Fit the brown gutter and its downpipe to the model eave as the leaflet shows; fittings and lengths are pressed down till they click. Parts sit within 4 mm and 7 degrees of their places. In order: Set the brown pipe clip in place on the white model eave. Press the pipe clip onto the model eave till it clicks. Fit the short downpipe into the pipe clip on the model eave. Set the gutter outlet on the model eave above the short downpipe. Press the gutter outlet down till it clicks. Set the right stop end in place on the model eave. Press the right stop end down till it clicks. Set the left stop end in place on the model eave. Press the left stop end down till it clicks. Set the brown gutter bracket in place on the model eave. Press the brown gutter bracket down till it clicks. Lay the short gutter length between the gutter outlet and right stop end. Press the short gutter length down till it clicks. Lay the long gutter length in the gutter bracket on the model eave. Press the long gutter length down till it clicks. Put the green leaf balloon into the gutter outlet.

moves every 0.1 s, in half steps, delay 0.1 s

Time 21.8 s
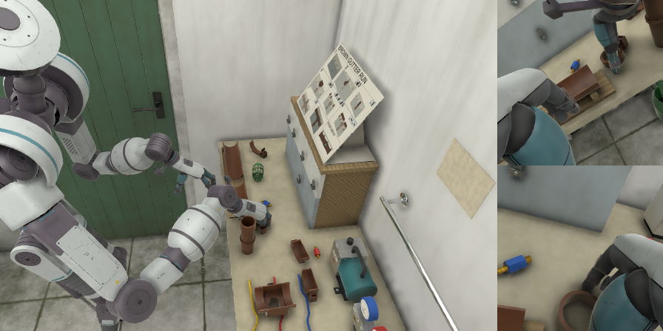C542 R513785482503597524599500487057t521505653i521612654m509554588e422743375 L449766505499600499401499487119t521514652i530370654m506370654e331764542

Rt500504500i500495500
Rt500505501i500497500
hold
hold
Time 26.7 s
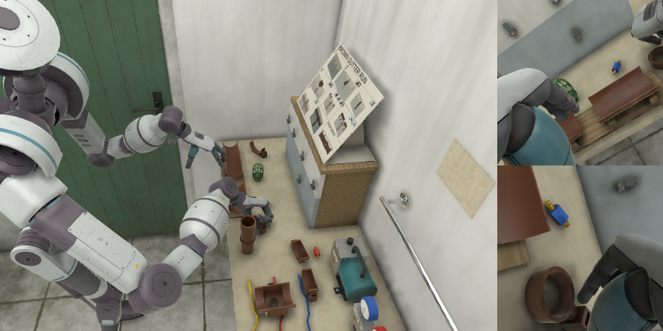C542 R520783473531586460580499560023t521528653i523588654m509555593e442724372 L458753531499600499401499487119t521514652i530370654m506370654e341759558

Rt500506500i500497501
Rt500506500i500496500
Rt500505500i500493500
Rt500504500i501494500
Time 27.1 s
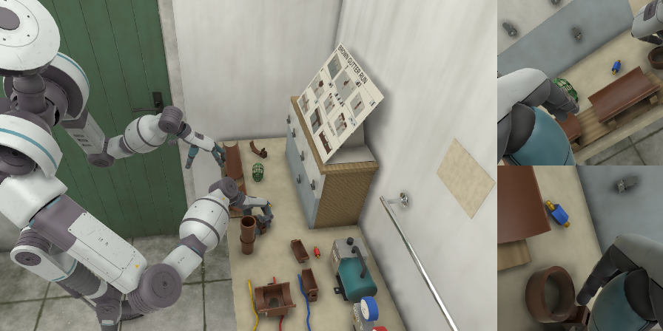C542 R520783473531586460580499560016t521533653i523585655m509555593e442724372 L458753531499600499401499487119t521514652i530370654m506370654e341759558

Rt500504500i501494500
Rt500504500i501494500
Rt500501500i500498500
Rt501508498i501492498m500500499
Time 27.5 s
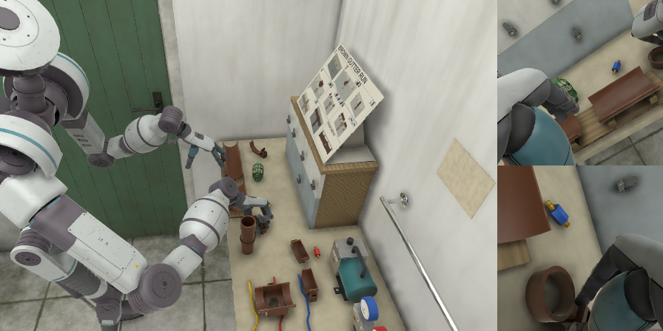C542 R520783473531586460580499560009t521537654i523579655m509555593e442724372 L458753531499600499401499487119t521514652i530370654m506370654e341759558

Rt501516495i502484495m500499496
Rt502521493i503479493
Rm500500496
R500494500t503521493i504478492m500500496
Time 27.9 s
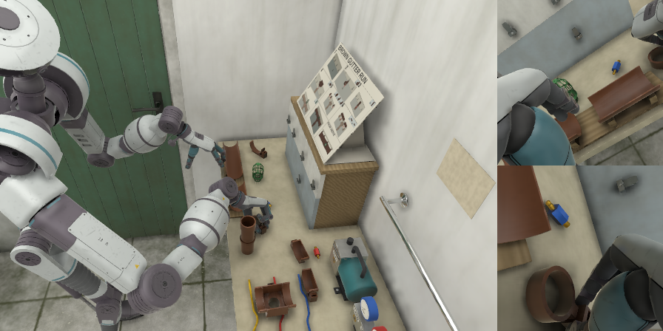C542 R520783473531586460580499560006t521539653i523578655m509554589e442724372 L458753531499600499401499487119t521514652i530370654m506370654e341759558

R500482500m500500496
R500468500m500500496
R500460500
R500460500m500500496e514482496
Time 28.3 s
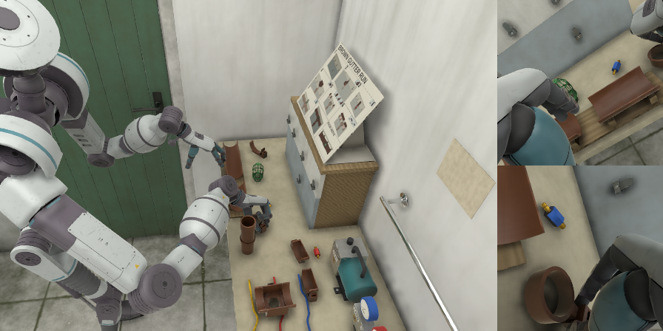C542 R520780473531586460580499560006t521539653i524577655m509554584e443723371 L458753531499600499401499487119t521514652i530370654m506370654e341759558

R502466501
R502478501m500500497
R500490500499500502500m500501498
hold
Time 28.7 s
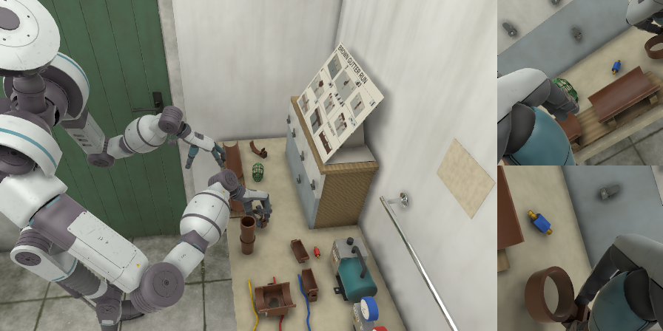C542 R520773473531586460580499560006t521539653i524577655m509554580e445720371 L458753531499600499401499487119t521514652i530370654m506370654e341759558

R500500500
hold
hold
hold
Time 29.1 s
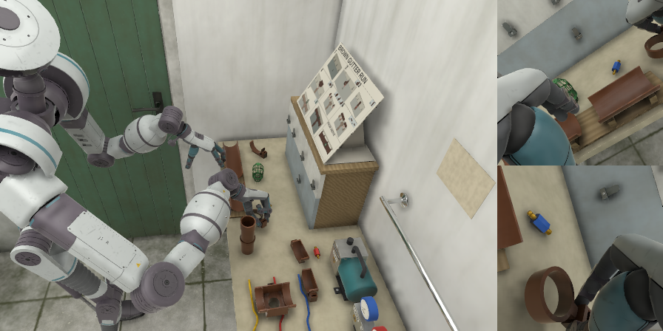C542 R520773473530587460580500560006t521539653i524577655m509555579e445720371 L458753531499600499401499487119t521514652i530370654m506370654e341759558

R502482505500492500500
R506466513501484498500
R515452529501474498500
R522456544502466501500
R532458560502462501500
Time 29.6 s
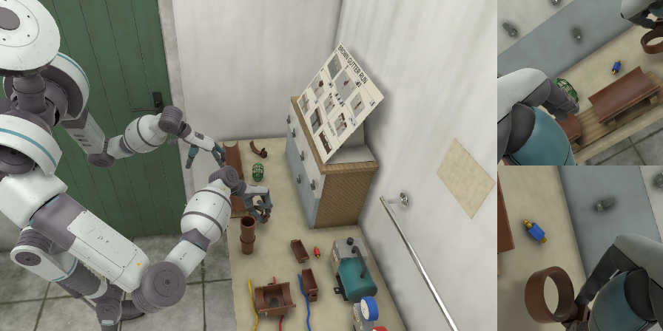C542 R522766477536586464572499570006t521539653i524577655m509555579e448715370 L458753531499600500401499487119t521514652i530370654m506370654e341759558

R535462568503464499500e534462523
R537468575503464499500
R541468576502462501500
R542472579504462501500
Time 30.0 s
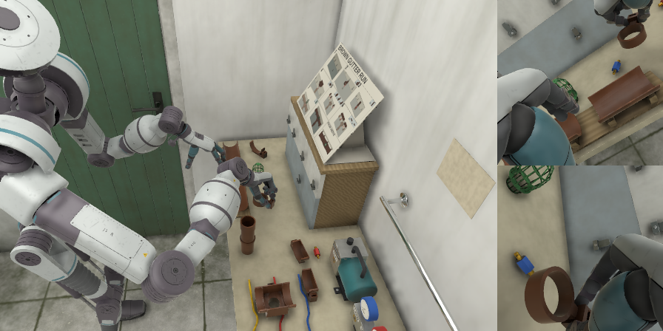C542 R530759491544586475552498586006t521539653i524577655m509555579e455708376 L458753531499600500401499487119t521514652i530370654m506370654e341759558

R545470577504462501500
R543472577504462501500
R545472576502462501500
R547478572502462501500e534448554
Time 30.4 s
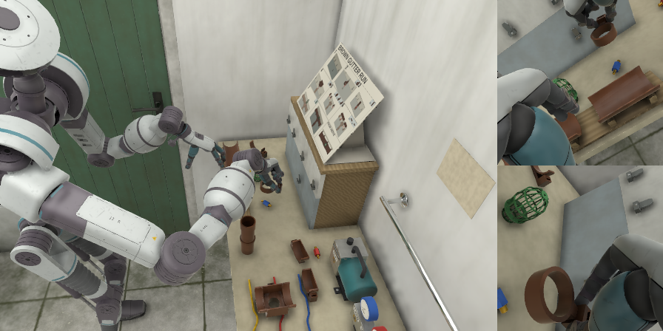C542 R537754505548587486531498595006t521539653i524577655m509555579e460702384 L458753531499600500401499487119t521514652i530370654m506370654e341759558

R552480567504462501500
R559484555504464501500
R561490543504466501500
R554496528503472499500
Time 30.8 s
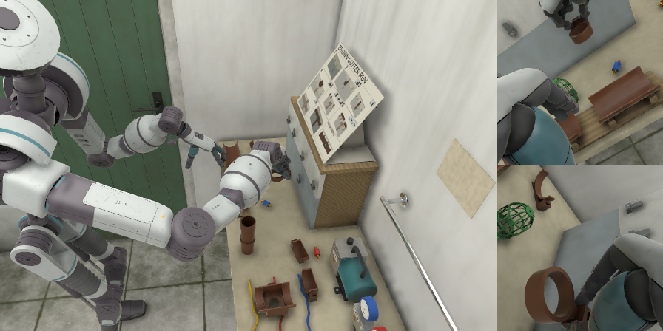C542 R548750519549587500506497600006t521539653i524577655m509555579e467692396 L458753532499600500401499487119t521514652i530370654m506370654e341759558

R541502517503480499500
R523502506503488499500
hold
Rt504521494i503479493
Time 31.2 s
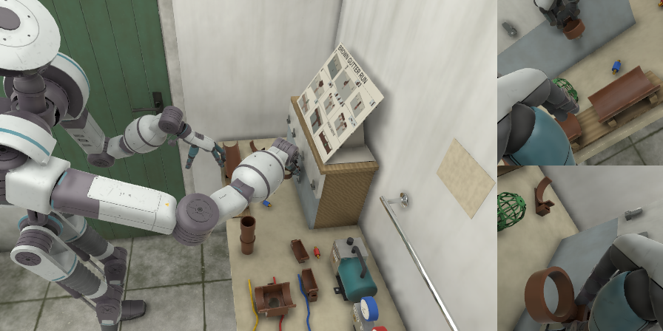C542 R556750524549587508491496599006t521539653i524577655m509555579e468691405 L458754532499600500401499487119t521514652i530370654m506370654e341759558

hold
hold
R506506502
R512512502
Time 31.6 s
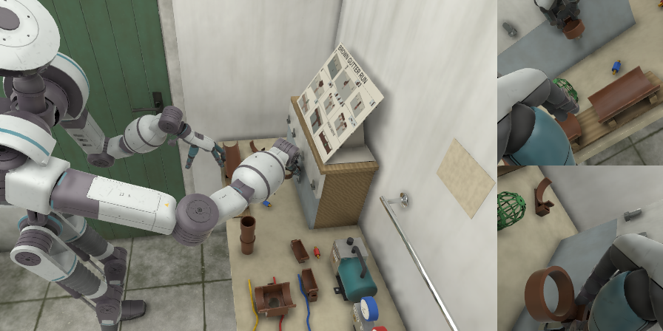C542 R557749524549587509490495599007t522539653i524577655m509555579e468691405 L458753531499600500401499487119t521514652i530370654m506370654e341759558

R510516501
R506516500500502500500
R503516499
R500516500
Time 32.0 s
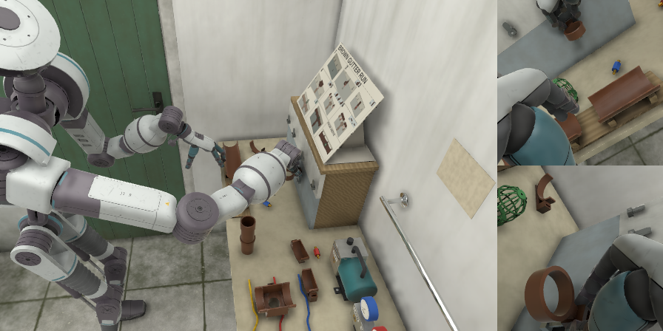C542 R558752524549587509491495599007t522539653i524577655m509555579e467692407 L458753532499600499401499487119t521514652i530370654m506370654e341759558

hold
R500504500
hold
hold
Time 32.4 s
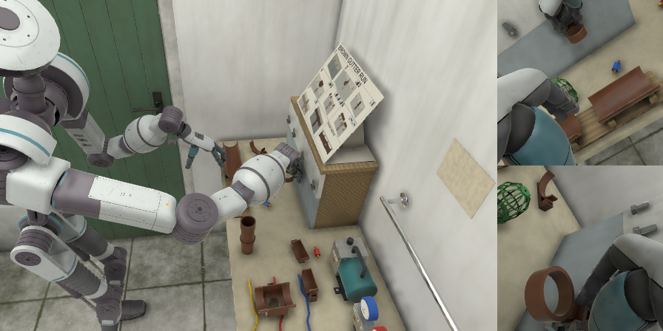C542 R559754524549587508491495599007t522539653i524577655m509555579e467693408 L458753531499600500401499487119t521514652i530370654m506370654e341759558

R500508500500498500500
R500516500498496499500
R500522500
R501518503498498499500t502516495i502484495
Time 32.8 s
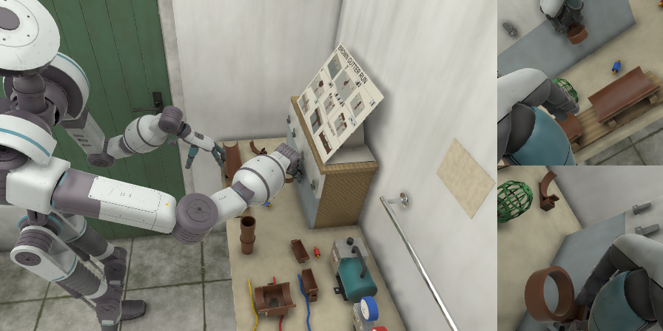C542 R559757524549587509489496599007t522539653i524577655m509555579e466694409 L458753531499600500401499487119t521514652i530370654m506370654e341759558

R502510501498498499500t501505499i501494499
Rt500499500i500501500e504492501
hold
hold
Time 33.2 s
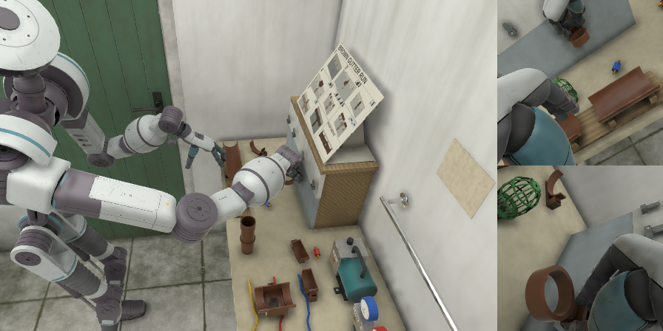C542 R559758524549587508488497599009t522538653i524578655m509555579e466694410 L458753531499600500401499487119t521514652i530370654m506370654e341759558

Rt499499500i500501500
Rt499497500i500502500
Rt499493499i499506499m500499504
Rt499492499i499506499m500500507
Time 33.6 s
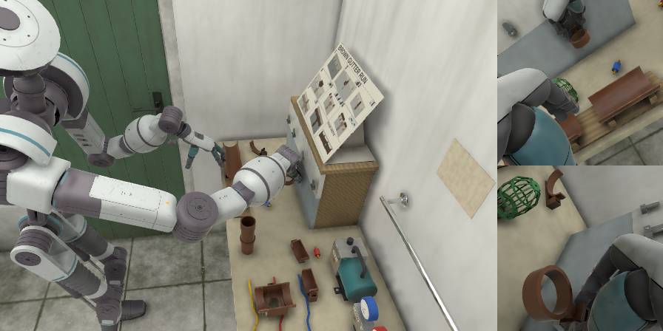C542 R559758524549587508488497599011t523537653i524581655m509555579e467694409 L458753531499600499401499487119t521514652i530370654m506370654e341759558

Rt498492500i499503500m500500507
R500498500m500500507
R500484500m500500503
R501468498m500500503
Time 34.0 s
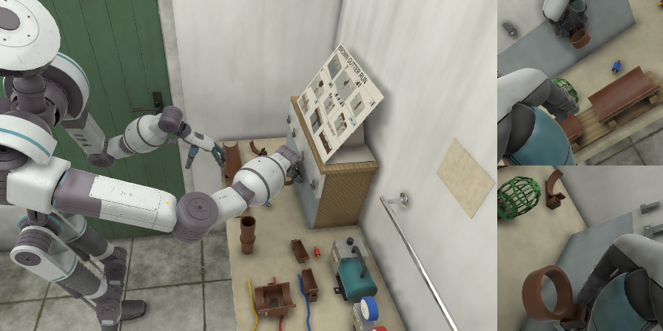C542 R559758524549587508488497599021t522528653i523586655m509555589e467693409 L458753531499600499401499487119t521514652i530370654m506370654e341759558

R501458485499500504500t499500500m499500503
R500462470495498509500t498501500
R502480465495498509500t500504499i501495499m500500502
R502502471495498507500t501510499i501490498m500500498
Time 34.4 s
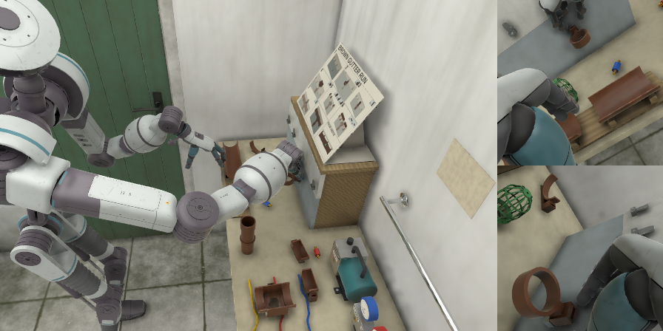C542 R559751521547588507488498599022t521528653i523585655m508554591e468690406 L458753532500600499401499487119t521514652i530370654m506370654e341759558

R501522485t501502500i500501500m500500501
R503526497t500499501i499505501
R504528501
R504536501i499505501
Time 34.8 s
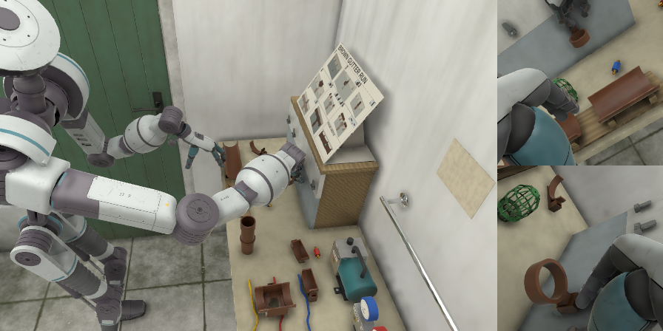C542 R559753517545589506487499599015t522532653i523581654m508554592e468691405 L458753531500600500401499487119t521514652i530370654m506370654e341759558

R504546499i499506501
R507554498i499507501
R508554496i499509502
R506550496i498510503
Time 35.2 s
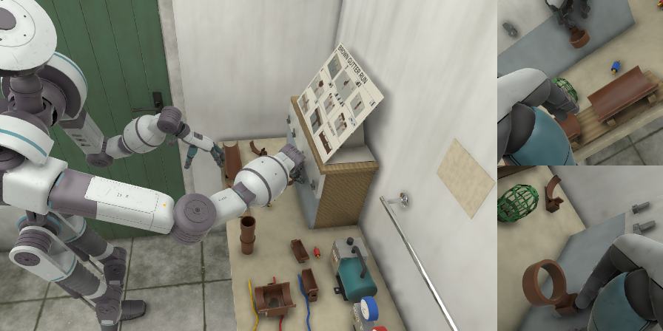C542 R559753518545589509487497599016t521531653i523580653m508554593e467693407 L457753531500600500401500487119t521514652i530370654m506370654e340759558

R503532497i498511503
R499510497i498512503e508482496
R488484498490500503500i498512503
R477460498i498511502
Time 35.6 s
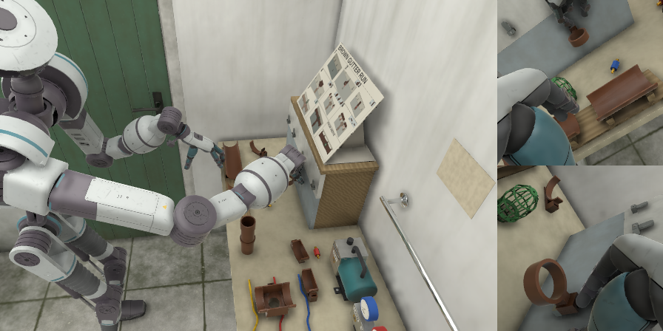C542 R559753517545589509488497599017t521531653i523583654m508554593e467692405 L457754531499600500401499487119t521514652i530370654m506370654e340759558

R470448500i499504501
R468452495i501495499
R474480495i501493499
Ri501494499
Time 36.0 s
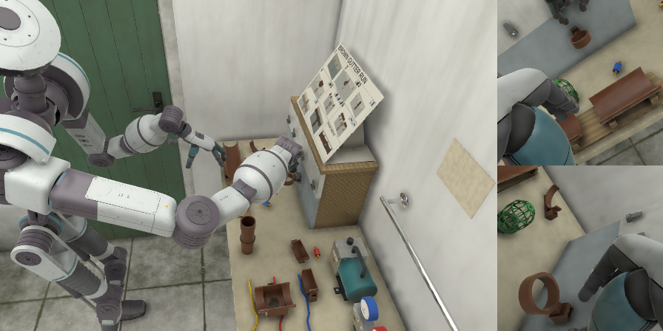C542 R552745517544589506488500599021t521531653i522590656m508554593e469687398 L458753532500600499401500487119t521514652i530370654m506370654e341759558

Ri500497499
hold
hold
hold
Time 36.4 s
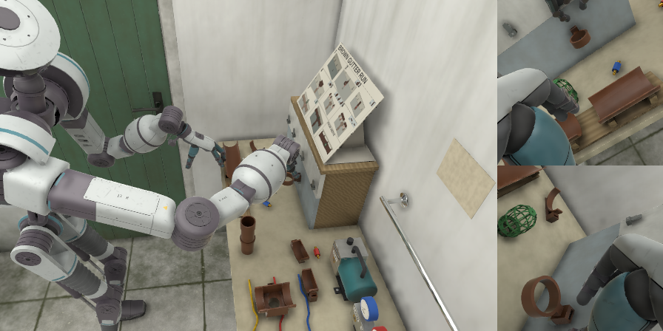C542 R553745516544590505488500599019t521531653i522586655m508554593e469687398 L459753532499600499401499487119t521514652i530370654m506370654e341759558

hold
hold
hold
Rt500499500i500502501m500500501
